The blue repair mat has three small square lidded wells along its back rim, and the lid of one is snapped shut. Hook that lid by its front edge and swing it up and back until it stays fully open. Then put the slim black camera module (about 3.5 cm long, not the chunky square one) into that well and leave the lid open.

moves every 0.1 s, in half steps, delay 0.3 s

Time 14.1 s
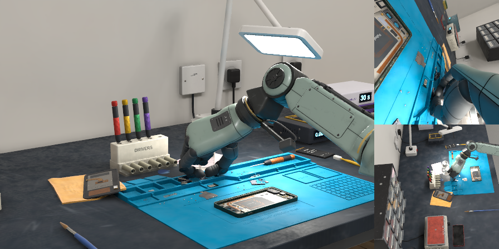C514 R509600552485583554403498477000t522545630i525565631m508552589r487548580e591566460

R500490500m500500497r500501497
R500484500m500500497
R500482500t500502500
R500480500
R502480500
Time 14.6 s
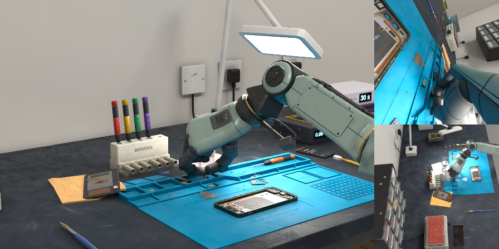C514 R509599552485583554403498477000t522546628i525565630m508553583r487549574e591566460

R502488500
R500496500
hold
hold
R494496494500492500500
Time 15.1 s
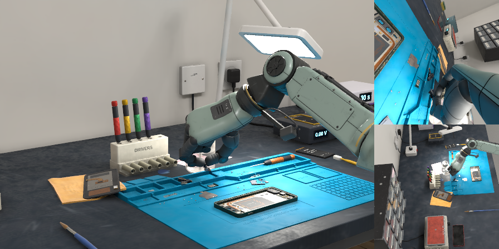C514 R509594552485583554403498477000t522546629i525565630m508553582r487549574e590566461

R489492489502482502500
R481488485504474504500
R475486481504470504500
R473488478504466504500
R473492478502464504500
R473494480502466504500t501503498r500501499
